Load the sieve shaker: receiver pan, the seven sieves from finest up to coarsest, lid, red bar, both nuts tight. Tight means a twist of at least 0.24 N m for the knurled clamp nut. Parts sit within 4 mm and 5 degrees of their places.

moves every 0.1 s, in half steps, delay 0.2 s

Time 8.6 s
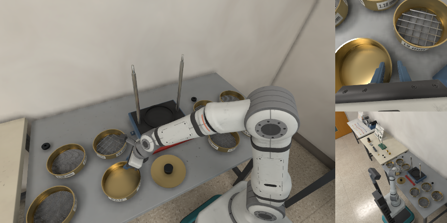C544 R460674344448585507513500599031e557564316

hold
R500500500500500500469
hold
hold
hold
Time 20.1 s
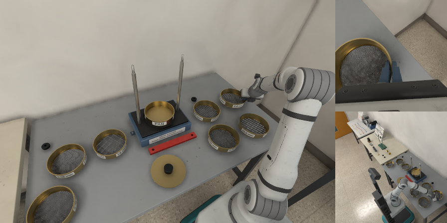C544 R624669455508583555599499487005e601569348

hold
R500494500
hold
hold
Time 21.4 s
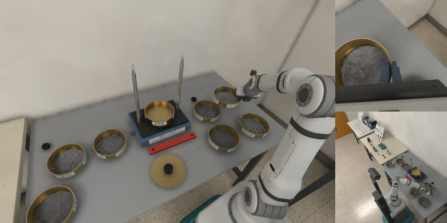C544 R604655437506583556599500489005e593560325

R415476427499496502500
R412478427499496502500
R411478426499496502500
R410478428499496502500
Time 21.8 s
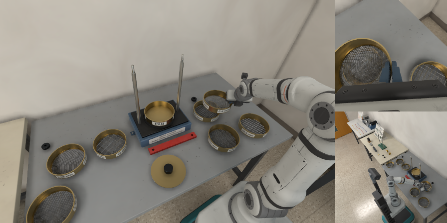C544 R587650422505583556600500492005e590558307

R409478430501496503500
R407480433500496504500
R405482437498496503500
R400484446499494502500
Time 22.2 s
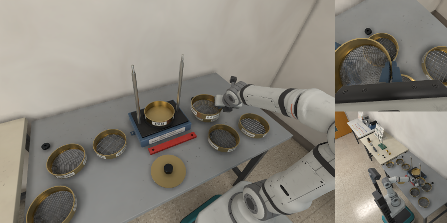C544 R566645405503582557600500494005e595559292

R395486454
R390488467499496502500
R385490483498496503500
R385494508498494503500
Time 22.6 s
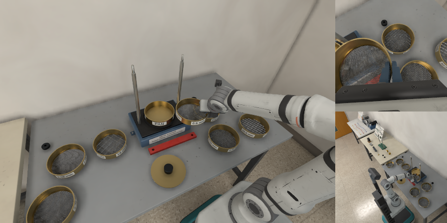C544 R546642394501582557600500497005e597559295

R389500529
R401506552
R415512565501498503500
R440520558
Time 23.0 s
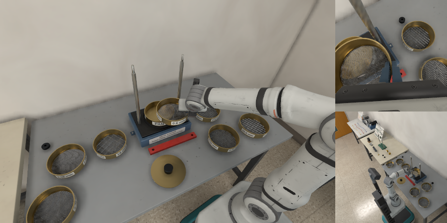C544 R523641397499583556600501500005e585558309

R465528542
R485528522
R495526509
R500520500
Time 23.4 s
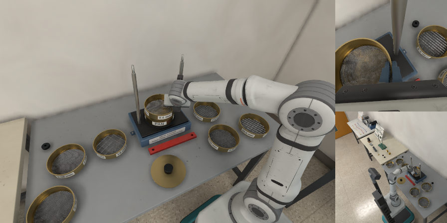C544 R513645407499583556600502500005e576560317

R500514500500500500525
R500506500
R500504500
hold
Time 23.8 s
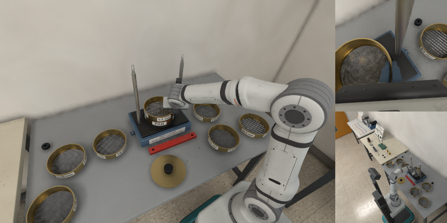C544 R512650408498583556600502500005e574560319

hold
hold
hold
hold
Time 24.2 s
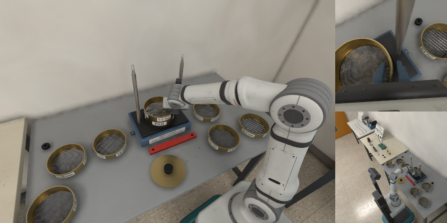C544 R512650408498583556600502501030e574560319

R501480494
R498462487500498500500
R483444474500496500500
R462442465500490500500
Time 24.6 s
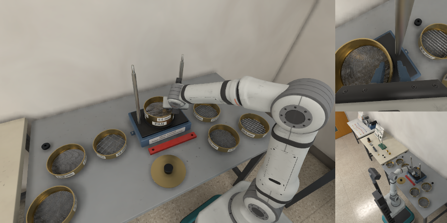C544 R512648407498583556600502501030e574560319

R433454455501482498500
R413472451503472499500
R401490448502466501500
R401496448502464501500
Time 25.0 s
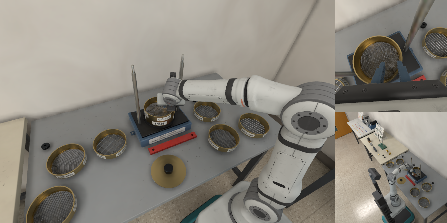C544 R502637399493583556599501510030e577559314

R401502451502462501500
R402508454502462501500
R407512457502462501500
R407516457502462501500
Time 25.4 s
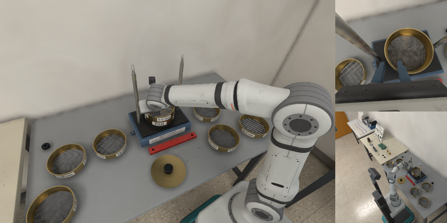C544 R482637389479582554593501536030e572560315

R405520460501462503500
R406524463501462503500
R407528466501462503500
R407532466502462501500
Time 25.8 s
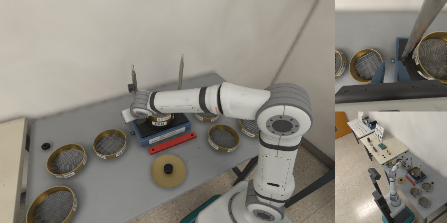C544 R460641379463581546579500562030e561563317

R406536467502462501500
R406538467501462503500
R405540469501462503500
R402540470501462503500
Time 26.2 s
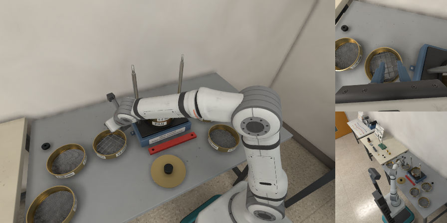C544 R443647373453580537562500579030e552567319

R399542471501464503500
R402542470501468503500
R408542471501476503500
R419540477501484503500
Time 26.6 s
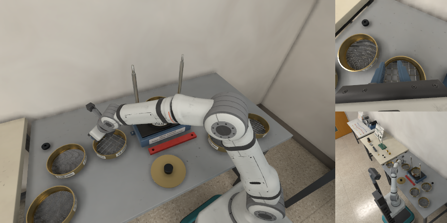C544 R422656367444580524539500592030e538575323

R441532487
R465524494
R485512498
R496504500
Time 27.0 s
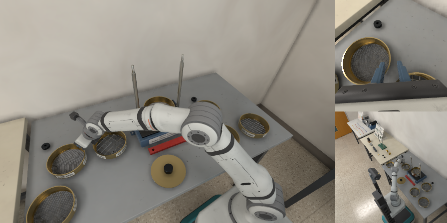C544 R407663363442579519530500595030e525585325

hold
hold
R491512504
R480528507
R469540510
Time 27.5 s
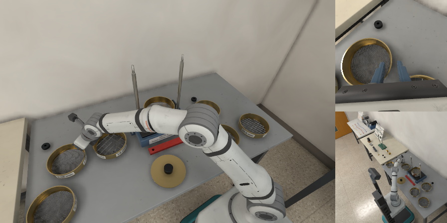C544 R406664362441579519530500595030e523586325

R469540510
R474534509
R483524506
R491512504
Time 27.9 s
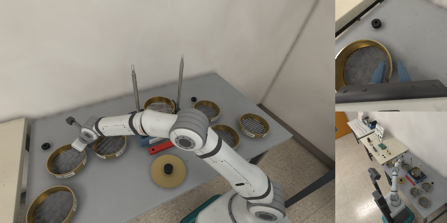C544 R399673365442579519530500595030e517594328

hold
hold
R501498498500500500470
hold
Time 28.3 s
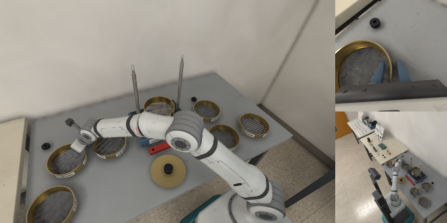C544 R398674365441579519530500595030e515596328

hold
hold
hold
hold
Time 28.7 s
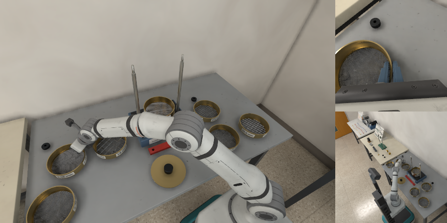C544 R398674365441579519530500595005e515596328

R500498500
R503484499
R503466499
R505446498
R505440498
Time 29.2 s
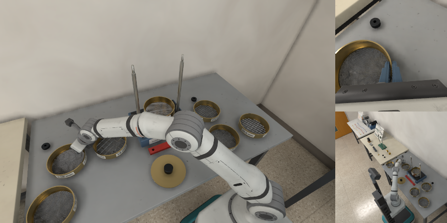C544 R398674365442579519530499595005e516595328

R505450498
R504466498
R503484499
hold
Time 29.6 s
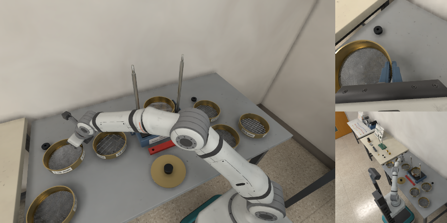C544 R400663365442579519530499595005e519592327

R500498500497500501500
hold
hold
R522488501499502502500
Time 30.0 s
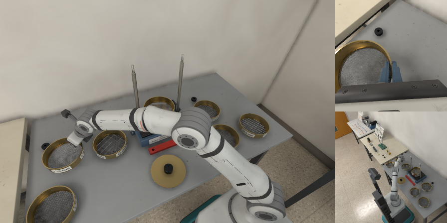C544 R400661365442579519530500595005e519591327

R546478503499508502500
R575464506500514500500
R593464507498520499500
R607464510498524499500
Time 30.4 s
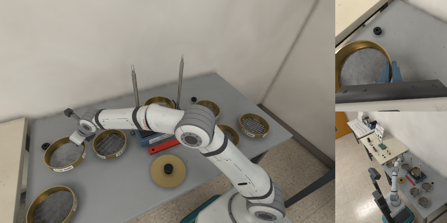C544 R404659365441579520533500595005e523587326

R610466512498528499500
R610466512500530500500
R612466513500530500500
R613466511498530499500
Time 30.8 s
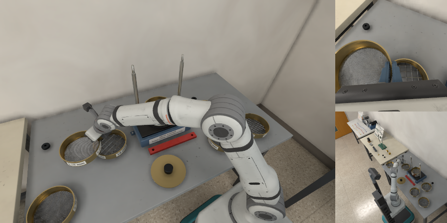C544 R425653367446579529548500588005e539574322

R613466511498532499500
R613466511498532499500
R613466511500532500500
R612470513500532500500
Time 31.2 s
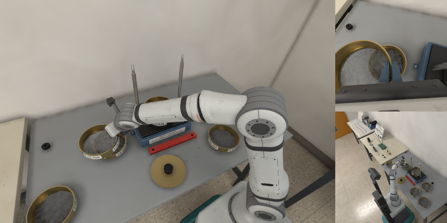C544 R448646370453579540565500576005e556565317

R613470516500534500500
R615472519498534499500
R615472519498534499500
R614476526500536500500
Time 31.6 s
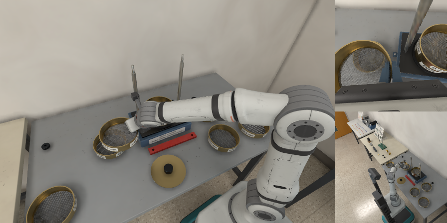C544 R471640372463579550581500559005e573560311

R613476532500538500500
R609480543500538500500
R602482555500538500500
R585490573500540500500
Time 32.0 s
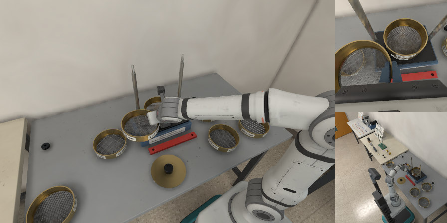C544 R495635377477579557593500537005e587558306

R564494589500538500500
R534502602501530498500
R509510602500522500500
R491522580500512500500
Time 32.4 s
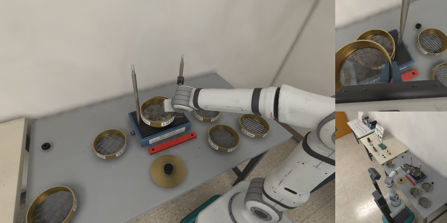C544 R514633394495579561600500508005e586558307

R487528552
R489528524
R495526509
R500520500
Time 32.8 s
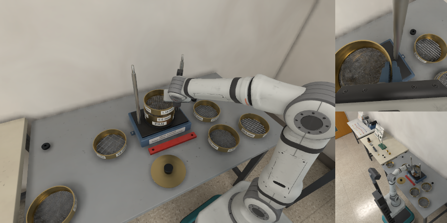C544 R513637408500579561600499501005e578559315

R500514500502500501525
hold
hold
hold
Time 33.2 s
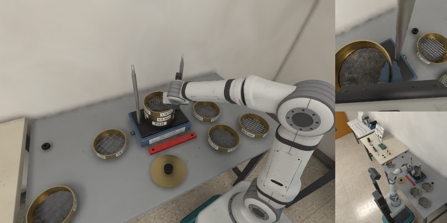C544 R512642409500579562600500501005e576560316

hold
hold
hold
hold
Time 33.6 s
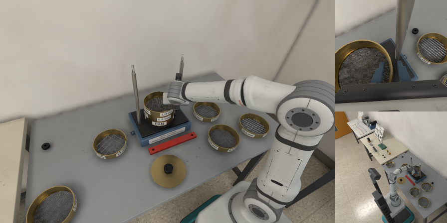C544 R512642409500579562600500501030e576560316

R499480493
R496460482
R482444462500494500500
R461442448500488500500
R437456432500478500500
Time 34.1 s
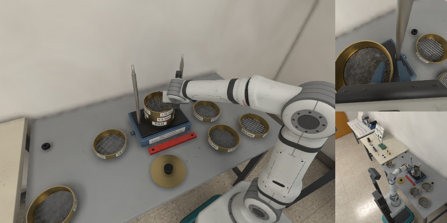C544 R511635405499579562600500502030e579559313

R419476424498468499500
R411494422498464499500
R411504422497462501500
R412512425497460501500
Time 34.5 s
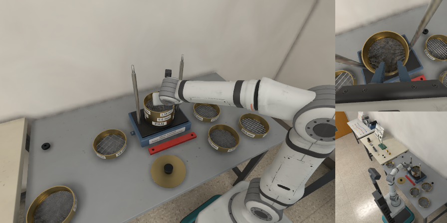C544 R496629390487579560598499522030e580559310

R415516427497458501500
R416522429499458502500
R418526430500458500500
R416530429498458499500
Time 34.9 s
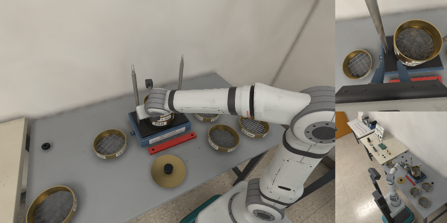C544 R480631377473579554589500546030e578559310

R416532429497458501500
R416534429497460501500
R416536429498460499500
R416538429498458499500
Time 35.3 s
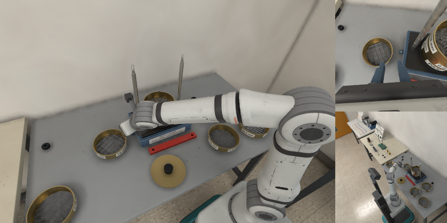C544 R463637362458580544572500569030e572560310

R419538429499458502500
R417540428499458502500
R415540427500460500500
R413542426498460499500
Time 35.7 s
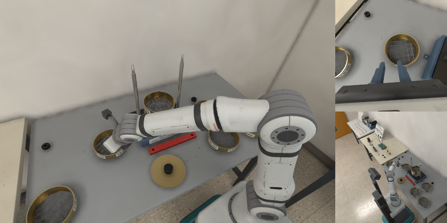C544 R446645347448580530549500587030e561562311

R413544426498460499500
R412544427499464502500
R414544428499468502500
R419542431500474500500
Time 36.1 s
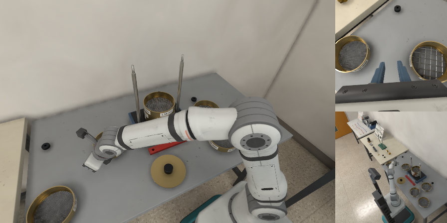C544 R428653332443581514523499597030e547568311

R426542440500482500500
R444534457
R464524475
R483512490
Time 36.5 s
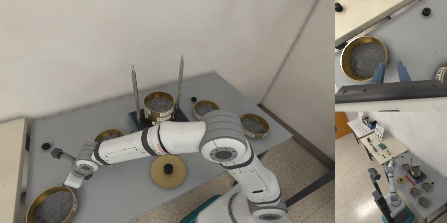C544 R412662318442581505507499600030e532576309

hold
hold
hold
R490514501
R480528503
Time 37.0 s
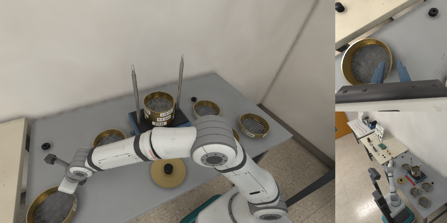C544 R408664316441581504507500600030e528580308

R471542502
R471542502
R474536501
R483526502
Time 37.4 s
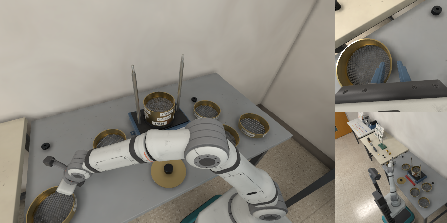C544 R405669316442581504507500600030e523583309

R491510500
R497502501
hold
R502500501500498500470
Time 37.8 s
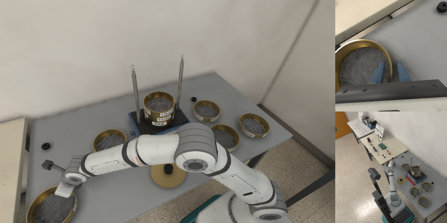C544 R401674317441581504507500600030e519588309

hold
hold
hold
hold
